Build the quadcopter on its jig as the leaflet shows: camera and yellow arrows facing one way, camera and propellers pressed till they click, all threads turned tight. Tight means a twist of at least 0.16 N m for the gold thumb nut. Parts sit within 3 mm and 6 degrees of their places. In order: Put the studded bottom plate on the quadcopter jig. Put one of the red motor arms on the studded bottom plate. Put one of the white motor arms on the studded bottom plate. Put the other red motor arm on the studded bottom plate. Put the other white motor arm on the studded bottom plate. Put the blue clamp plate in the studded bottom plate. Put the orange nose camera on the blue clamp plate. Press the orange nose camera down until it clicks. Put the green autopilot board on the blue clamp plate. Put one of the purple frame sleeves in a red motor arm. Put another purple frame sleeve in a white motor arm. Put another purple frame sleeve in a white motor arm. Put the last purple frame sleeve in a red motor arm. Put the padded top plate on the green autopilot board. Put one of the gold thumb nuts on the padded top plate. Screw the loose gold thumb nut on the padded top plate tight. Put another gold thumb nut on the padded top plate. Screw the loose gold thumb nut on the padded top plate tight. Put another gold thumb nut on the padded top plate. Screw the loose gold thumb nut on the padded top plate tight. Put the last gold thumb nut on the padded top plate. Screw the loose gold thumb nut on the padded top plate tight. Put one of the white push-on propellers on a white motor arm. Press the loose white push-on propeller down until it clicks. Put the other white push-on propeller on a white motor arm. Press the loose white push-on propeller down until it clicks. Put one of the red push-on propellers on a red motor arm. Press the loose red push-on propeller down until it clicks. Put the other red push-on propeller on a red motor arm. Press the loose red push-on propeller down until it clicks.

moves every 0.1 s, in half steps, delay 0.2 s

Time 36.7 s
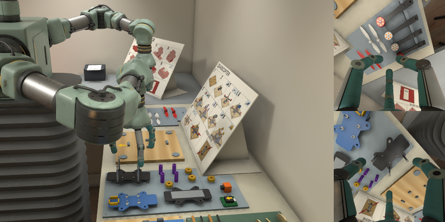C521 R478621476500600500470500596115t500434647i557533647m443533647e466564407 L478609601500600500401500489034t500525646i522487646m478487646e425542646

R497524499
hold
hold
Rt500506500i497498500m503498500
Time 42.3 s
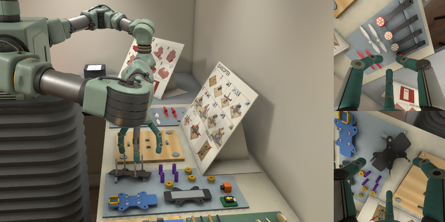C521 R480626483503597477504523597115t500434647i557533647m443532647e477565427 L478609601500600500401500489034t500525646i522487646m478487646e425542646

hold
Rt500506500i497498500m503499500
Rt500514500i490494500m510495500
hold
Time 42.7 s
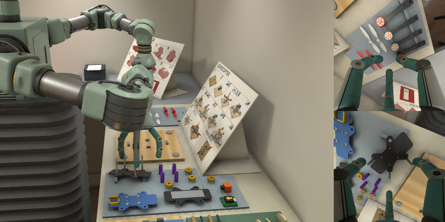C521 R480629483503597477504523597115t500434647i557533647m443532647e476567426 L478609601500600500401500489034t500525646i522487646m478487646e425542646

Ri490495500m510494500
Rt500493500i502500500m510494500
Rt500496500i497496500m502499500
Rt500501500i494493500m503498499
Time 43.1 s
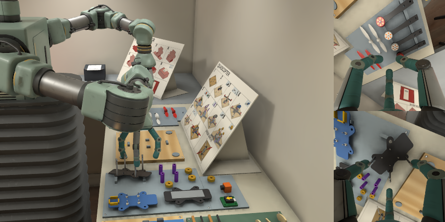C521 R480629483503597477504523597098t500444647i551531647m453528647e476567426 L478609601500600500401500489034t500525646i522487646m478487646e425542646

Ri492495500m501499500
Rt500509500i490494500m506496499
Rt500510500i490493500m506497500
Ri492492500
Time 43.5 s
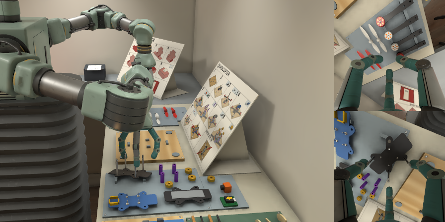C521 R480629483503597477504523597095t500440647i549529647m458524646e476567426 L478609601500600500401500489034t500525646i522487646m478487646e425542646

Ri493490500
Rm501499500
hold
hold
R499486498
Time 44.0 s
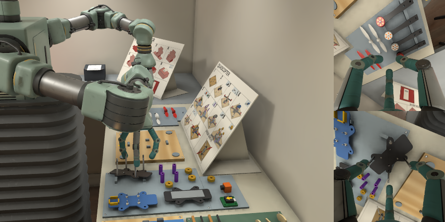C521 R480629483503597477504523597088t500442647i547531647m463521646e476567426 L478609601500600500401500489034t500525646i522487646m478487646e425542646

R498474496i493489500
R499466498
R499466498
R497474499
hold
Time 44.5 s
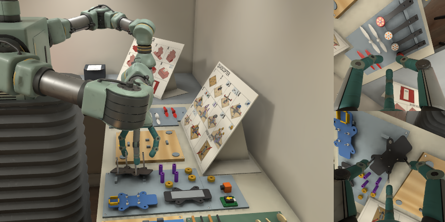C521 R480627483503597477504523597088t500442647i547530647m463521646e477565426 L478609601500600500401500489034t500525646i522487646m478487646e425542646

Ri494489500
hold
R499496498
R499498498t500507500i490497499m505497499
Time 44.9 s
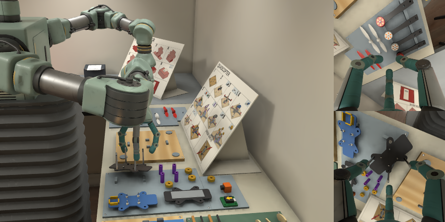C521 R480624483503597477504523597088t500442647i547530647m463521646e477563426 L478609601500600500401500489034t500525646i522487646m478487646e425542646

Rt500503500i498503500m497502500
Rt500503500
Rt500501500
Ri501501500
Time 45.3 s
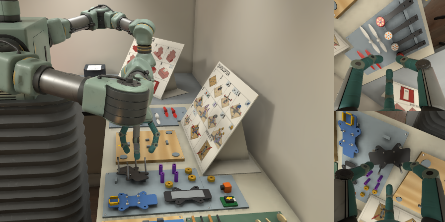C521 R480624483503597477504523597071t500453647i538521646m465520646e477563426 L478609601500600500401500489034t500525646i522487646m478487646e425542646

hold
hold
hold
hold
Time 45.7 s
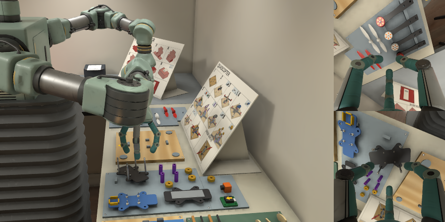C521 R480624483503597477504523597076t500453647i540523647m461523646e477563426 L478609601500600500401500489034t500525646i522487646m478487646e425542646

hold
hold
hold
R499492498 L497498479498488501500t500496500i496502500m504502500
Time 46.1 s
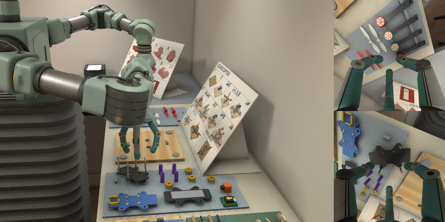C521 R480624483503597477504523597076t500453647i540523647m461523646e477563426 L478609601500600500401500489034t500525646i522487646m478487646e425542646

R499488498 L497502456496474500500
R499486498 L498502446496470500500t500496500i496503500m504502500
L498502458497478499500t500496500i496502500m504503500
Lt500497499i495503498m505503498
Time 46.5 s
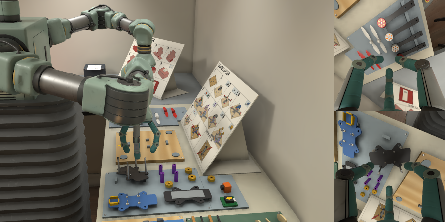C521 R480623483503597477504523597076t500453647i540523647m461523646e477563426 L478609599499600499401499485029t500523646i519489646m481488647e426542646

Lt500485493i481511489m519511489
Lt500498499i496502498m504502498
Lt500490496i488507493m513507493
Lt500505503i505497504m495497504
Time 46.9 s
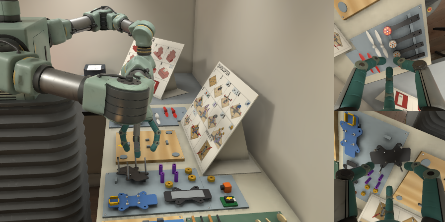C521 R480622483503597477504523597076t500453647i540523647m461523646e477562426 L478610593500600498403499475013t500516645i512493644m488493644e429543644

Lt500505503i508495505m492495505
Lt500507504
hold
hold
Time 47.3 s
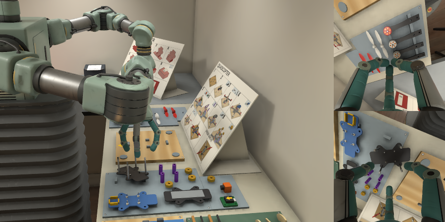C521 R480622483503597477504523597076t500453647i540523647m461523646e477562426 L478610593500600498403499475009t500514645i510495644m490494644e429543644

hold
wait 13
R499494498t500498500i503502500m497502500 L497500479498488501500
R499490498 L497502454496474500500
R497486495502500499500t500498500 L496506418492452502500
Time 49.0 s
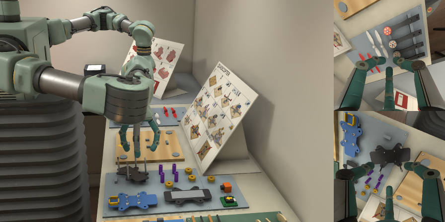C521 R480622483503597477504523597076t500453647i540523647m460523646e477562426 L478610593500600498403499475019t500518647i515491647m485491647e429543644

R495484491504502498500t500505500i496498500m504498500 L496508388489434501500
R491484487505502497500t500512500i490494500m510494500 L496510363489420504500
R489486483508504498500t500512500i490494500m510494500 L495512350485410506500
R487488480510504497500t500512500i490494500m510494500 L494514344484406509500
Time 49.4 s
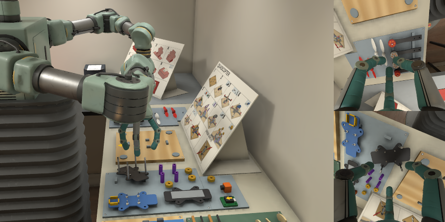C521 R480620482503597478504522597077t500454647i540524647m460523646e477561425 L478611581500600494412497452019t500518647i515491647m485491647e434546641

R487490475511506496500t500512500i489494500m510494500 L496516343482404510500
R485490472513506495500t500512500i489494500m510494500 L495516341483404511500
R484492470515506494500t500513500i489494500m510494500 L495516341483404514500
R481494469518506495500t500506500i490494500m510494500 L493516342484406516500
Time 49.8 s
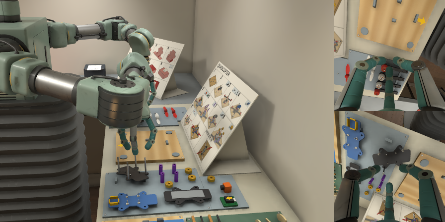C521 R479619479505598483507517598046t500470647i528516647m472516647e474561420 L478614557501599486446489417019t500518647i515491647m485491647e446553631

R480496468518506495500t500506500i495497500m504498500 L494516344483406519500
R481496469518508495500i495497500m504497500 L494518344484406520500
R484496470516508496500t500503499i497498498m503498499 L495518345482406521500e544582380
R483500473514506497500t500506498i492495497m508496497 L494518344483406523500e535584376
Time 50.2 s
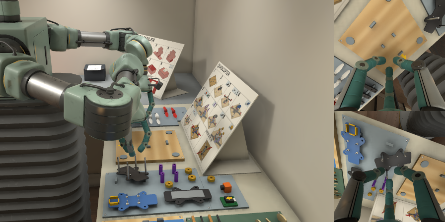C521 R476618475507599491511508599025t500480647i518511647m481511647e469564411 L477617532501598478494479402019t500518647i515491647m485491647e457563615

R485502476511506496500t500501500i499499500m502499500 L496520347481408524500
R486502478511504496500t500499501 L496520354482414526500
R488504482510504497500 L496522368484420525500
R491504487508504498500 L496520393488436520500
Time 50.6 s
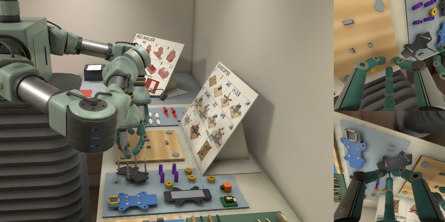C521 R474619471509600499514500599015t500484646i513508646m486508645e463566403 L477620508502595470544473415019t500518647i515491647m485491647e464575596

R491506491506504499500 L496518422490454515500
R493506495 L497510456493472508500
R496506497
R497504499502500499500 L497500495
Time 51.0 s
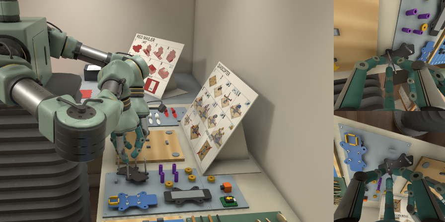C521 R473620468510599503516495599019t500482647i515509647m485509646e458568398 L477623490502594465573475436019t500518647i515491647m485491647e465584579

hold
hold
hold
R496496502
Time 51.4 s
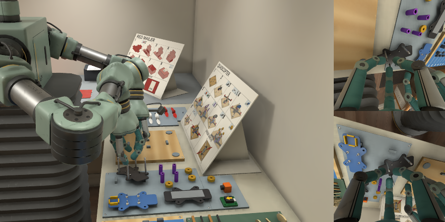C521 R473621468510599504517494598019t500482647i515509647m485509646e456569397 L477624489502593464576475440019t500518647i515491647m485491647e464586577

hold
L497498504
L498498505
hold
hold
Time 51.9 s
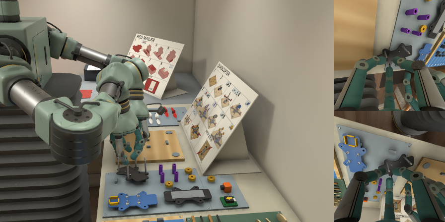C521 R472621468510599504517494598019t500482647i515509647m485509646e456569396 L477624489502593464576475440019t500518647i515491647m485491647e464586577

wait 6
R498506501 L496504502
R498516501 L496514502501500502500
R499526498 L496524500
R501530497 L497528499
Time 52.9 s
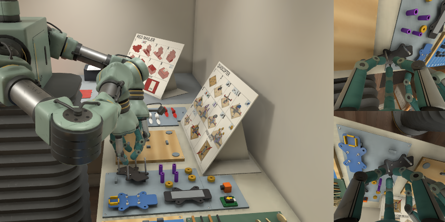C521 R472621468510599504516494598019t500482647i515509647m485509646e456569397 L477624489502593464576475440019t500518647i515491647m485491647e464586578

R500528496 L498524496
R499520498 L499518498
R497512499 L497510499
hold
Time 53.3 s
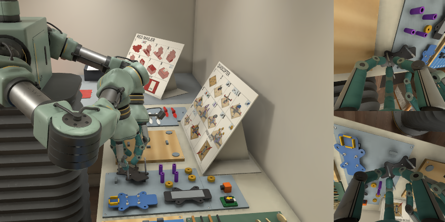C521 R473625467510599504516494598019t500482647i515509647m485509646e455571396 L476628489502593464576476440019t500518647i515491647m485491647e463588577

hold
hold
Rt500505500i496498500m503498500 Lt500495500i497502500m503502500
Rt500506500m504498500 Li496503500m504503500
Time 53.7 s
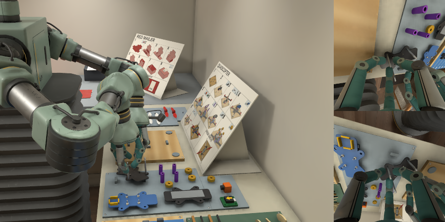C521 R473627467510599504517494598019t500482647i515509647m485509646e455572396 L476630489502593464576476440019t500518647i515491647m485491647e463589577

Rt500506500i495497500m504498500 Lt500495500i496503500m504503500
Rt500506500i495497500m504498500 Lt500495500i495503500m505503500
Rt500506500i495497500m504498500 Lt500495500i495503500m505503500
Rt500506500i495497500m504497500 Lt500495500i495503500m505503500
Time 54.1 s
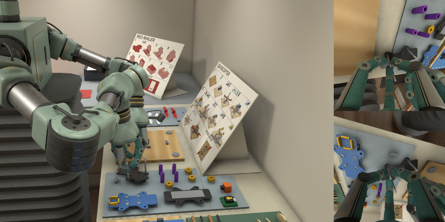C521 R473627467510599504517494598009t500488647i511506647m488507647e455572396 L476630489502593464576476440010t500513647i512493647m488493647e463589577

Rt500505500i495497500m504497500 Lt500494500i495503500m505503500
Rt500503498i497498498m502499498 Lt500498499i498501499m502501499
Rt500506496i492496495m507496495 Lt500495497i493504496m507504496
Rt500509494i488493491m512494492 Lt500492495i488507492m511506492
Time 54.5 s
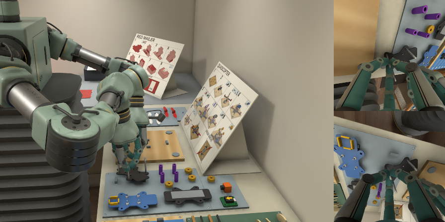C521 R473627467510599504517494598002t500493648i508504648m491505648e455572396 L476630489502593464576476440002t500508648i508495648m492495648e463589577

Rt500510494i487493491m513493492 L498498501t500490494i487508491m513507491
Rt500509495
Li487506492
Ri488494493
hold
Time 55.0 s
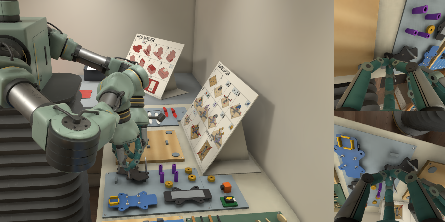C521 R473627467510599504517494598000t500495646i506504646m491505646e455572396 L476630489502593464576476440000t500507646i507496646m493496646e463589577

hold
hold
hold
R497496504
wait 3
R499484503 L498484501
R499472503 L498472501
R501462506500496500500 L497460506500498500500
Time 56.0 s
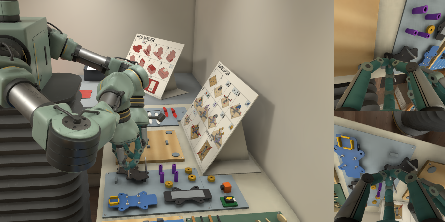C521 R473627467510599504517494598000t500495646i506504646m491505646e455572396 L476630489502593464576476440000t500507646i507496647m493496646e463589577

R503462514501492502500t500508496m514494492 L496460514501494502500
R510468526502484504500 L497468527502484504500
R515478540503476505500 L497478540502476504500e497500527
R523486554504468507500 L495486553503466505500
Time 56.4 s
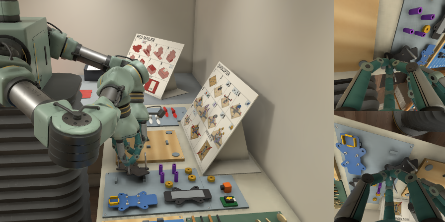C521 R473623468510599505515494599000t500495646i506504646m491505646e456570396 L476626489502594465576476440000t500507646i507496647m493496646e464586578

R527490563504462507500i487495492 L495488562502460508500
R528494569504458507500 L494490567503456510500
R530494572504456507500 L494490567503456510500
R531496574504454507500 L494492567504456507500
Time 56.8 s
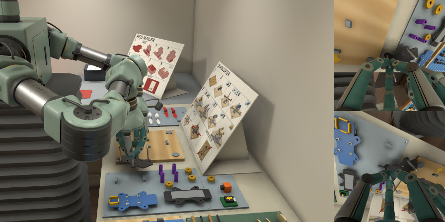C521 R476620474506600507501493600000t500494646i507504646m491505646e461569402 L476623496505594467585479452000t500507646i507496647m493496646e463586583

R530496575504454507500 L494492565506456506500e492484552
R530498575506454506500 L494492565506456506500
R529498578506456506500 L496494564506454506500
R529500578506456506500 L496494564506454506500e490484549
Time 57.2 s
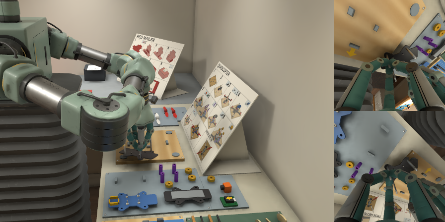C521 R481620485499600510477490597000t500494646i506504646m491505646e468568411 L476622507508595470595484473000t500507646i507496647m493496646e461587591

R529500578506456506500 L497496561506454506500e491480546
R528500580506456503500 L497494561506454506500e492478543
R528502580506456503500 L499496560506454506500e490482540
R526502581506456503500 L498496558505454504500e489484538
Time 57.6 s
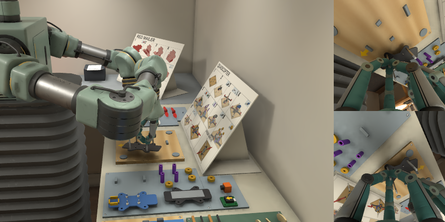C521 R486620497493599512455486588000t500494646i506504646m491505646e474568422 L476622517511596475599487497000t500507646i507496647m493496646e460583598

R525504580506456503500 L498498556505456504500e490478540
R521504573506460503500 L499498553506460503500
R519506565505464502500 L500500546505464502500
R513508550504472503500 L500506534504474503500
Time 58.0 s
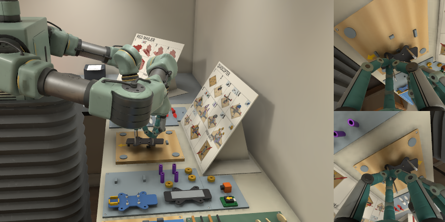C521 R491621510488598513436482574000t500494646i506504646m491505646e479567435 L476621526514597481597490521000t500507646i507496647m493496646e459580604

R509510534503482501500 L498510522503480501500e494496515
R503508519503490501500
hold
R498500501 Lt500492496
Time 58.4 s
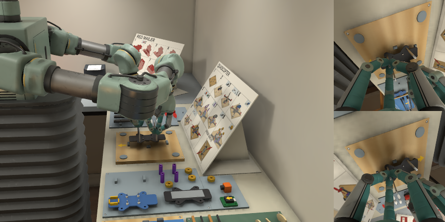C521 R494623519484598512424480562000t500494646i506504646m491505646e481566444 L476622532515598486593491537000t500507646i507496646m493496646e457579608

hold
hold
hold
hold
R498498496 L499496498
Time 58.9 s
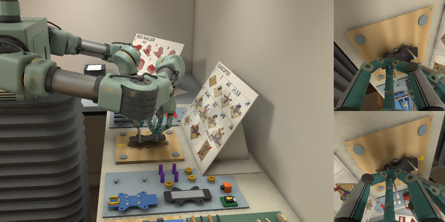C521 R494623520484598513423479560000t500495646i507504646m491505646e482567445 L476623533516598487592490539000t500507646i507496646m493496646e457578609

hold
hold
L499498498
hold
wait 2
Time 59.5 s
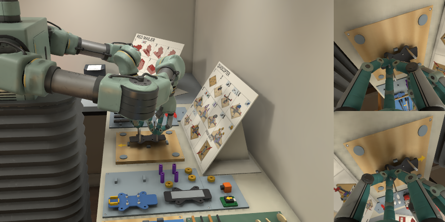C521 R494624519484598513423479560000t500495646i506504646m491505646e481567445 L476623533516598487592490539000t500507646i507496646m493496646e457578609

hold
Rt499507496i486496492m514495492
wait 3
R497498499500502500500 L499498498500502500500
R496500497500506500500 L500498500500506500500
R495504496501508502500 L502502499501508502500
R497506495501508502500 L503504501501508502500
R495508496 L502508499501506502500
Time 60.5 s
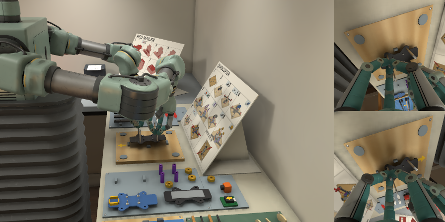C521 R494624519484598513423479561000t500495646i506504646m491505646e481567445 L476623533516598486592491538000t500507646i507496646m493496646e457578609

R496508497 L500508500
R497510499502502499500 L497510499
R497510499 L497510499
R497510499 L497510499
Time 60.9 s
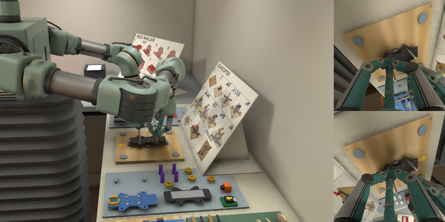C521 R494625519483598514426478563000t500494646i506504646m491505646e481568444 L477625533514598486594491534000t500507646i507496646m493496646e457578609

R497510499500500500500 L497510499
R497510499 L497510499
R498510501 L498510501
hold
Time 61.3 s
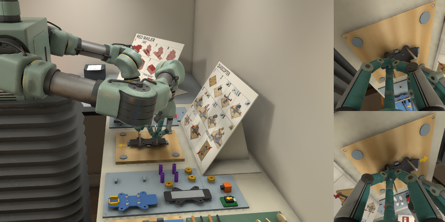C521 R494627519484598515426478564000t500495646i506504646m491505646e481570443 L477626533514598486594491534000t500507646i507496646m493496646e457579609

L497504499
R497496499t499507497 L497496499i487506492m512505493
hold
R497494499
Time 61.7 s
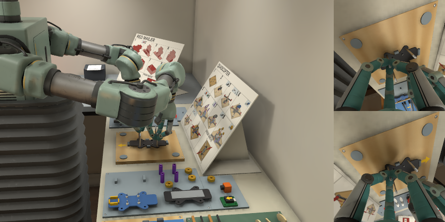C521 R494629519483598514426478564000t500495646i506504646m491505646e481571444 L477628533514598486594491534000t500508646i507496646m493496646e456580609

hold
hold
hold
R496500500 L497500499
R496502500 L497502499
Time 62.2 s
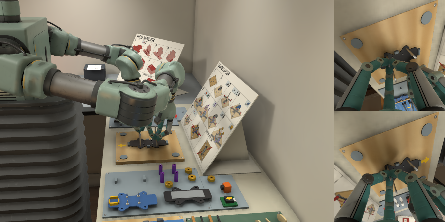C521 R494628519484598514426478564000t500495646i506504646m491505646e481571444 L477627533514598486594491534000t500507646i507496646m493496646e457580609

hold
Rt499505497i490497495m511496494 Lt500494497i490504494m509504495
Rt500502499i497499498m504498498 Lt500498499i496502498m503502498
Rt500499500i501500500m499500500 Lt500501500i501500500m499500500
Rt500498500i502501500m498501500 L497498499t500502500i502499500m498499500
